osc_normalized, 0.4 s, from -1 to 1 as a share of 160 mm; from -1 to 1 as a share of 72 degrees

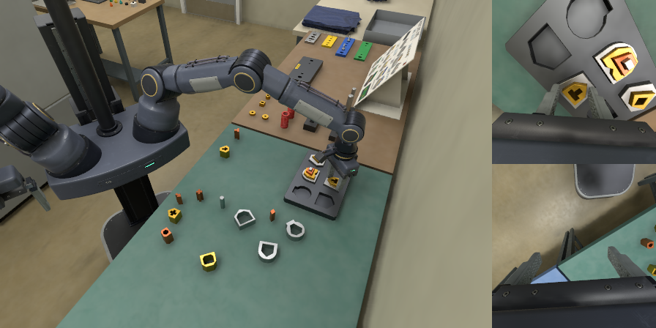R 352 -272 240, 0 0 -100, 0 100 0, 110. L 567 537 46, 0 0 -100, -97 24 0, 47. Base. Camera 950 -57 807, -58 38 -72, 55 83 -1

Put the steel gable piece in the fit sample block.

[0.000, 0.000, 0.000, 0.000, 0.000, 0.000, -1.00, -0.012, -0.065, 0.159, -0.001, 0.001, 0.007, -0.27, 0.000, 0.000, 0.000]
